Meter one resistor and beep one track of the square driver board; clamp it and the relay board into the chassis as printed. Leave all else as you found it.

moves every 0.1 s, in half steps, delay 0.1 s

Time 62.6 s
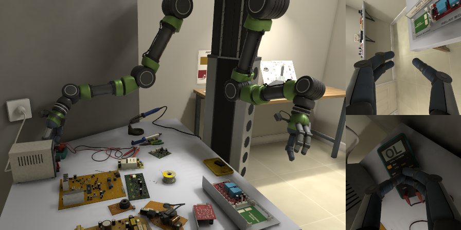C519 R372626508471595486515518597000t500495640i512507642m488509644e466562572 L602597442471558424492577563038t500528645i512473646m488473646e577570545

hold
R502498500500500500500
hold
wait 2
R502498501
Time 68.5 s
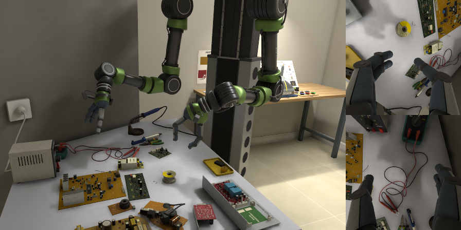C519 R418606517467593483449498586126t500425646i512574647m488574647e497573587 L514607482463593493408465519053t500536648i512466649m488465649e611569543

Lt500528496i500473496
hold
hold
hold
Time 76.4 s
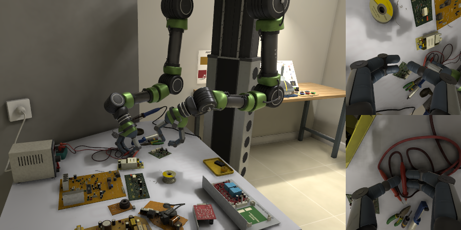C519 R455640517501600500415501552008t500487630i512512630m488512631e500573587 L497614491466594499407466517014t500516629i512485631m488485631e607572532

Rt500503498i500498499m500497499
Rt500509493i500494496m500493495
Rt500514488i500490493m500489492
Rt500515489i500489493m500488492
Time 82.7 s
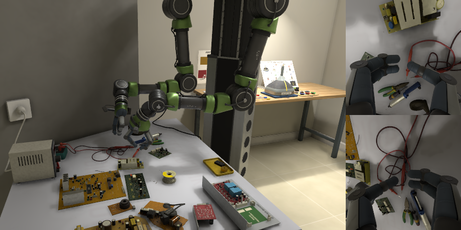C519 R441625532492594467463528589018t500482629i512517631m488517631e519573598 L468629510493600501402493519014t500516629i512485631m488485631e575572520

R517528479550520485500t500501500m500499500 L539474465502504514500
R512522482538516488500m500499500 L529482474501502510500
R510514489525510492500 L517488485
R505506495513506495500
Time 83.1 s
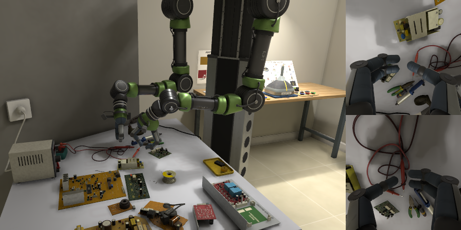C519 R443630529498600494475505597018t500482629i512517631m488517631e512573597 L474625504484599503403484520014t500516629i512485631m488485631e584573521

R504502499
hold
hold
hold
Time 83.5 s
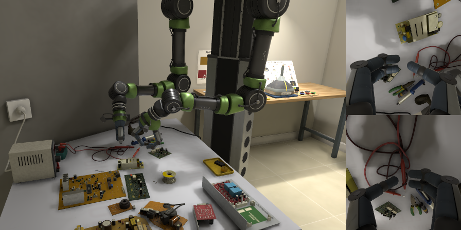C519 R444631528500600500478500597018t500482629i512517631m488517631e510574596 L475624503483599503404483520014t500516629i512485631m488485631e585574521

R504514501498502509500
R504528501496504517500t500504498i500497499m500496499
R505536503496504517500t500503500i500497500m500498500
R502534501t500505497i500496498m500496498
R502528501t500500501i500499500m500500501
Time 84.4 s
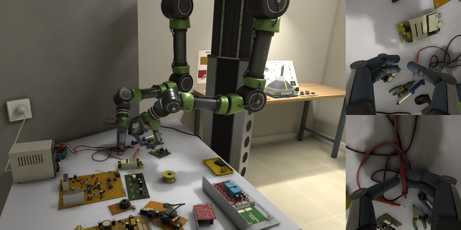C519 R444638529492600498479500598013t500485629i512514630m488514631e513573599 L475624503483599503404483520014t500516629i512485631m488485631e585574521

hold
hold
hold
Rt500505500i500495500m500495500
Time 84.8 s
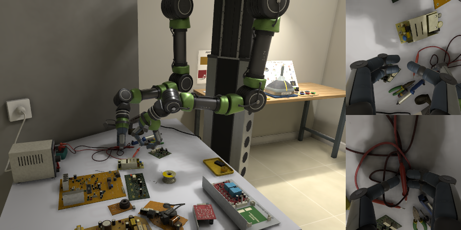C519 R444639529492600498479500598013t500485629i512515631m488514631e513573599 L475624503483599503404483520014t500516629i512485631m488485631e585574521

hold
Ri500495500m500495500
Rt500499500i500500499m500495500
Rt500504498i500497498m500497498
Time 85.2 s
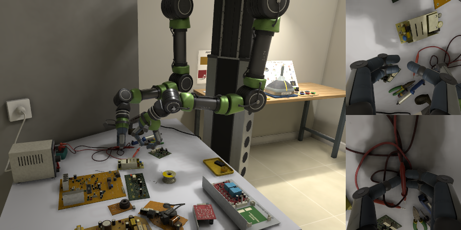C519 R444639528492600498479500598007t500487630i512512631m488511631e513573599 L475624503483599503404483520014t500516629i512485631m488485631e585574521

Rt500511493i500491495m500492495
Rt500518488i500486492m500488492
Rt500518487i500485492m500487492
Ri500486492
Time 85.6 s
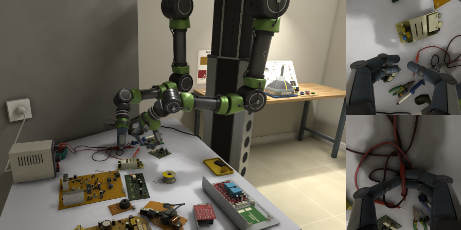C519 R444639529492600498479500598004t500489628i512510630m488510630e513573599 L475624503483599503404483520014t500516629i512485631m488485631e585574521

hold
Rm500486492
hold
hold
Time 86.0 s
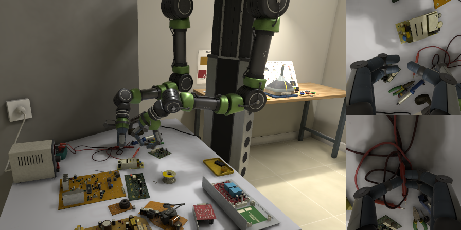C519 R444639529492600498479500598003t500491627i512510630m488510630e513573599 L475624503483599503404483520014t500516629i512485631m488485631e585574521

R502496500
R502490500
R502482500
R502472501
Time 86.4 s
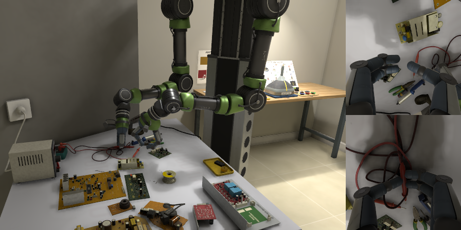C519 R444639528492600498479500598003t500491627i512510630m488510630e513573599 L475624503483599503404483520014t500516629i512485631m488485631e585574521

R502464501
R502458501
R500458502
R500462502
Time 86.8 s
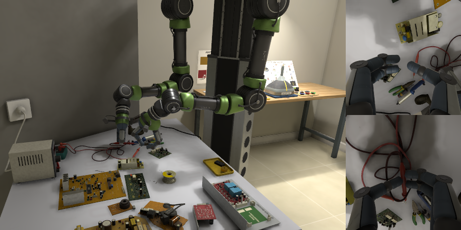C519 R444633528492600498479500598003t500491627i512510630m488510630e514573599 L475624503483599503404483520014t500516629i512485631m488485631e585574521

R502474501
R502484500
hold
hold
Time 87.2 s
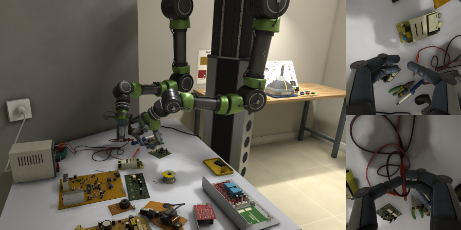C519 R444629529492600498479500598003t500491627i512510630m488510630e514573599 L475624503483599503404483520014t500516629i512485631m488485631e585574521

hold
hold
R499494504494498501500 L499502502
R496490507488496503500 L496504507500500498500
R493486514476492502500 L489508513499500496500
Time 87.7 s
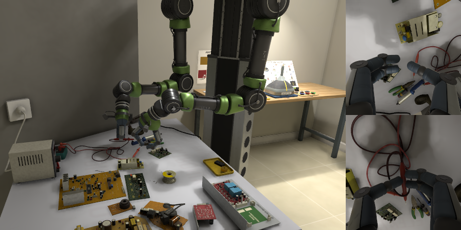C519 R444629528492600497479501598003t500491627i512510630m488510630e514573599 L475624503483599503404483520014t500516629i512485631m488485631e585574521

R491482521466490503500 L481512521498500492500
R488478526459488502500 L472518528499500488500
R486474526455486503500 L464520536498500486500
R486474526453484504500 L458524539498500484500
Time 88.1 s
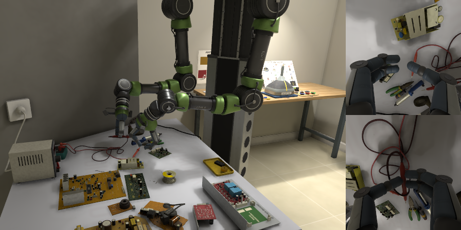C519 R442626531491598480474518595003t500491627i512510630m488510630e518573600 L472626506488599502403487521014t500516629i512485631m488485631e581573520

R484474525453484504500 L457524542496500484500
R484474525453484504500 L462524538497500486500
R486474524455486503500 L469520533499500488500
R486478520462488504500 L477514524499500490500
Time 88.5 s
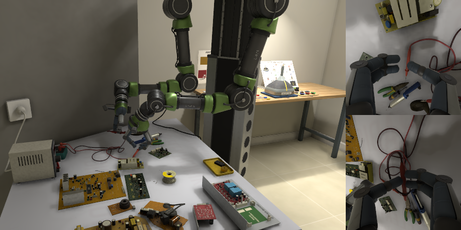C519 R440622534493589455465540585003t500491627i512510630m488510630e521572598 L465631512496600500402496521014t500516629i512485631m488485631e571572520

R492482517470492503500 L486508516
R496488509
L499502504
hold
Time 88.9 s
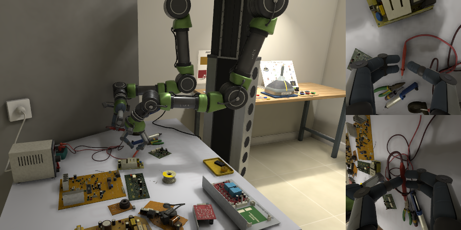C519 R438620536493581442461552576003t500491627i512510630m488510630e520573595 L463632515500600500402500521014t500516629i512485631m488485631e566570520

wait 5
L504498499
hold
hold
hold
L502510501
L502522501
L502532501
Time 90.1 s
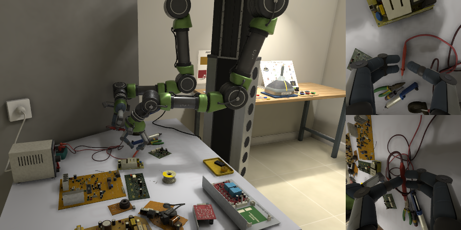C519 R438619536494581441461552576003t500491627i512510630m488510630e520573595 L463632515500600500402500521014t500516629i512485631m488485631e566570520

L502534501
L500526502
L500520502
hold
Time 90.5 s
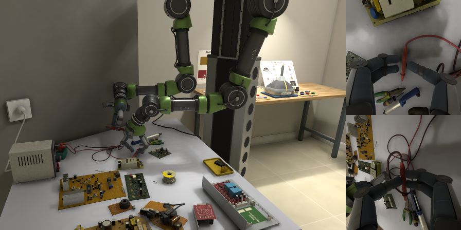C519 R438619536494581441461552576003t500491627i512510630m488510630e520573595 L463638515500600500402500521014t500516629i512485631m488485631e566570520

hold
hold
hold
Lt500495500i500505500m500505500
hold
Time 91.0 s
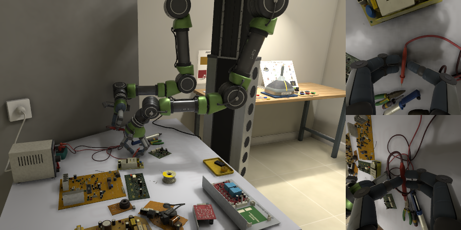C519 R438619536494581441461552576003t500491627i512510630m488510630e520573595 L463639515500600500402500521014t500516629i512485631m488485631e565570520

Lt500495500i500505500m500505500
Lt500495500i500505500m500505500
Lt500495500i500505500m500505500
Lt500495500i500505500m500505500
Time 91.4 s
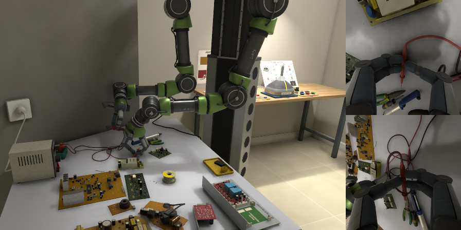C519 R438619536494581441461552576003t500491627i512510630m488510630e520573595 L463639515500600500402500521001t500509630i512491631m488491631e565570520

Lt500497498i500503498m500502498
Lt500492493i500507495m500507495
Lt500487488i500512491m500511491
Lt500486489m500512491
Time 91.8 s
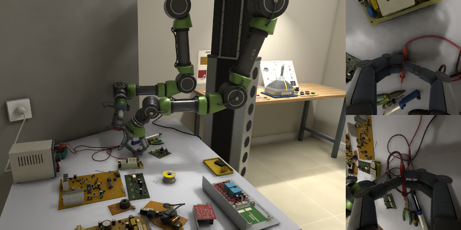C519 R438619536494581441461552576003t500491627i512510630m488510630e520573595 L463639515500600500402500521000t500508629i512492631m488492631e565570520

Lt500485489i500513491m500513491
hold
hold
L502496500
L502494500
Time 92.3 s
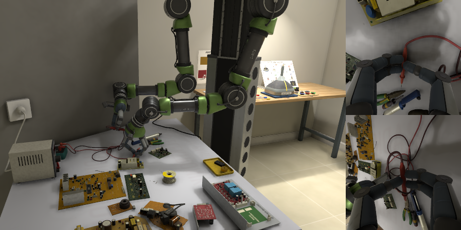C519 R438619536494581441461552576003t500491627i512510630m488510630e520573595 L463639515500600500402500521000t500508628i512492631m488492631e565570520

L502490500
L502486500
L502476501
L504470501500502500500
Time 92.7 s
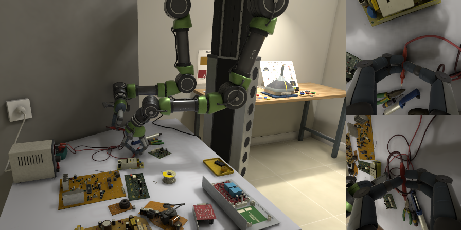C519 R438619536494581441461552576003t500491627i512510630m488510630e520573595 L463638515500600500402500521000t500508628i512492631m488492631e565570520

L513472501503512497500
L522478498507524496500
L530488497511534493500
L536492495513542493500
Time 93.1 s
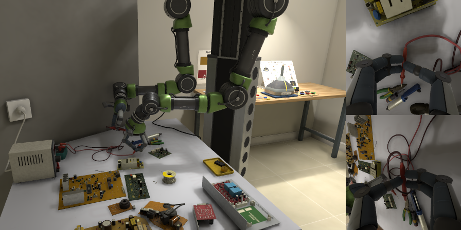C519 R438619536494581441461552576003t500491627i512510630m488510630e520573595 L464634515501600501403500525000t500508628i512492631m488492631e566570520

L538496496514544490500
L538496496516546492500t500486490
L538496496516548492500
L536498497516546492500
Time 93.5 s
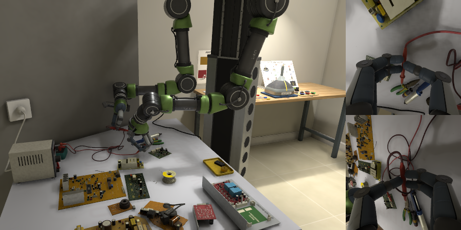C519 R438619536494581441461552576003t500491627i512510630m488510630e520573595 L469633514506600508411502546000t500508628i512492631m488492631e566570518

L534502497515542492500
L528506497513534493500
L520514499507524496500
L512518499
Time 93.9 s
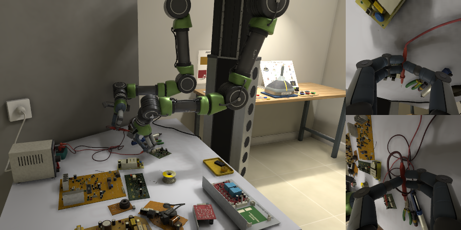C519 R438619536494581441461552576003t500491627i512510630m488510630e520573595 L475633514513598513425501566000t500508628i512492631m488492631e564570516

L506518500
L502514501t500486491i500514490
hold
L502504500
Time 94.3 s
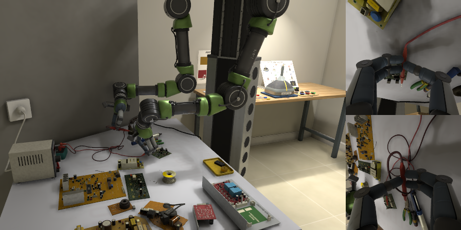C519 R438619536494581441461552576003t500491627i512510630m488510630e520573595 L476636514514598514429500570000t500508629i512492631m488492631e563569515

hold
hold
hold
Lt500489493i500511493m500510493
Lt500496498i500504498m500504498
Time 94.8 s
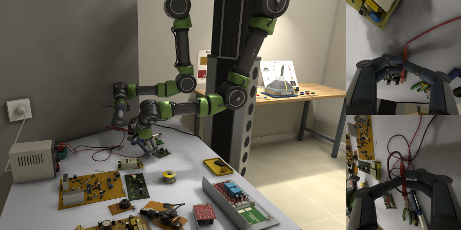C519 R438619536494581441461552576003t500491627i512510630m488510630e520573595 L476637514514598514428500570000t500508629i512492631m488492631e563569515

Lt500501500i500499500m500499500
L502500501t500502500i500498500m500498500
L502502501t500504500i500496500m500496500
L503504503497500503500t500506500i500494500m500494500
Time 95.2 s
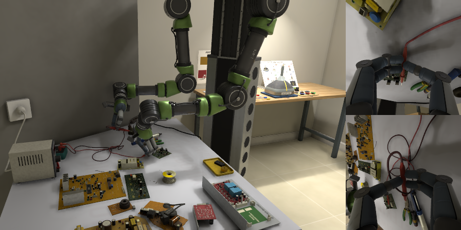C519 R438619536494581441461552576003t500491627i512510630m488510630e520573595 L476637514514598514428500570000t500509629i512492631m488492631e563569515

L503506503495500505500
L503508503493500506500t500503501
L502508501493500506500m500499500
L502508501495500505500
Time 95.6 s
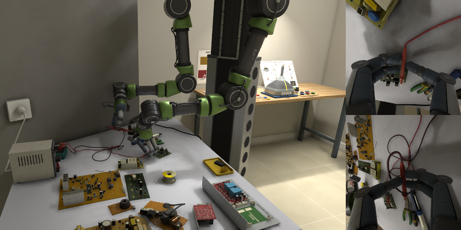C519 R438619536494581441461552576003t500491627i512510630m488510630e520573595 L476638514513598512428500570011t500514629i512486631m488486631e565570516

hold
hold
L502500500499500502500
hold
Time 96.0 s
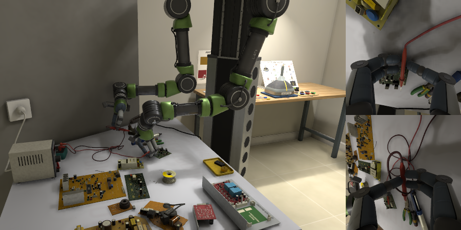C519 R438619536494581441461552576003t500491627i512510630m488510630e520573595 L476639514511599510428500570012t500515630i512486631m488486631e566570516

hold
hold
Lt500495500i500505500m500505500
hold
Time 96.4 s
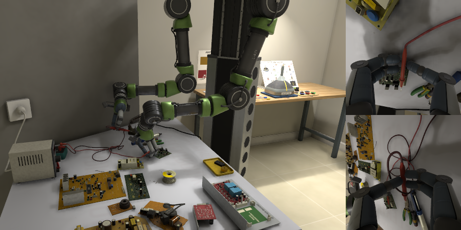C519 R438619536494581441461552576003t500491627i512510630m488510630e520573595 L476639514510599510428500570012t500515630i512486631m488486631e566570516

Lt500495500i500505500m500505500
Lt500499499i500501499m500501499
Lt500493494i500506496m500506496
Lt500486489i500511493m500511493
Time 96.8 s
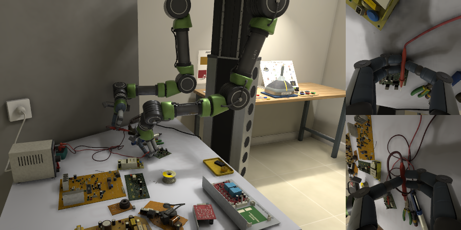C519 R438619536494581441461552576003t500491627i512510630m488510630e520573595 L476639514510599510428500570005t500511630i512489631m488489631e566570516

Lt500481486i500515491m500515491
Lt500483487
Lt500485489
Li500515491m500515491
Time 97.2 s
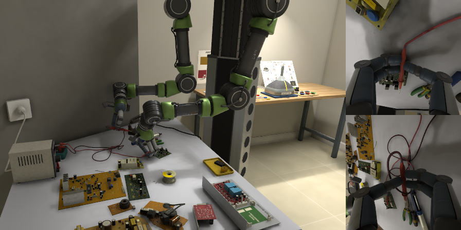C519 R438619536494581441461552576003t500491627i512510630m488510630e520573595 L476639514510599510428500570001t500508627i512490630m488490630e566570516

Lt500486491
hold
hold
hold
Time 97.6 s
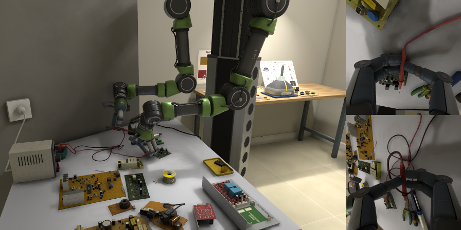C519 R438619536494581441461552576003t500491627i512510630m488510630e520573595 L476639514510599510428500570001t500508627i512490630m488490630e566570516

L500494502
L502490501
L502480501
L502472501
L502464501
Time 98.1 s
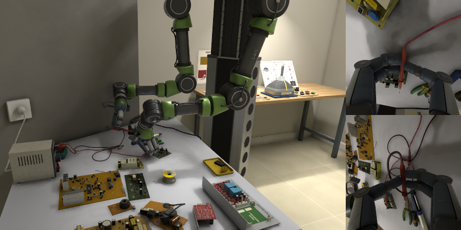C519 R438619536494581441461552576003t500491627i512510630m488510630e520573595 L476637514510599510428500570001t500508627i512490630m488490630e566570517

L502464501
L502472501
hold
hold
